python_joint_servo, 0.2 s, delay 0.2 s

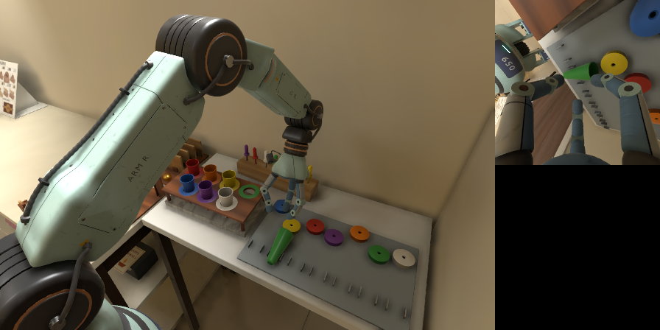R joints 2 42 82 -6 76 48, 447 -48 107, -47 -9 -88, 62 -74 -25, 46, tips 0 -31 147, 27 16 147, -27 16 147. Torso joints 275. Base. Camera 11 -340 644, 59 55 -60, 65 -76 -5
arm.servo_j([0.043, 0.732, 1.440, -0.111, 1.320, 0.831])
arm.gripper.move(0.046)
arm.move_thumb(0.000, -0.031, 0.147)
arm.move_index(0.027, 0.016, 0.147)
arm.move_middle(-0.027, 0.016, 0.147)
torso.move(0.275)
base.move(0.000, 0.000, 0.000)

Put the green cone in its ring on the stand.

arm.servo_j([0.062, 0.772, 1.385, -0.119, 1.363, 0.855])
arm.move_index(0.027, 0.015, 0.147)
arm.move_middle(-0.027, 0.015, 0.147)
